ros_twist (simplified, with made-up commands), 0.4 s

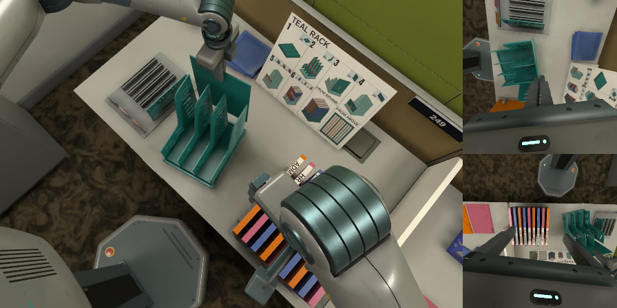R 491 -180 608, 0 0 -100, 0 100 0, 128. L 677 231 338, 0 0 -100, 93 36 0, 3. Camera 413 -141 1139, 17 21 -96, 77 -63 0

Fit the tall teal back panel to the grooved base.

right_twist: {linear: {x: 0.000, y: 0.000, z: 0.000}, angular: {x: 0.00, y: 0.00, z: 0.00}}
right_gripper: {position: 0.128}
left_twist: {linear: {x: -0.015, y: -0.003, z: -0.094}, angular: {x: 0.00, y: 0.00, z: 0.00}}
left_gripper: {position: 0.000}
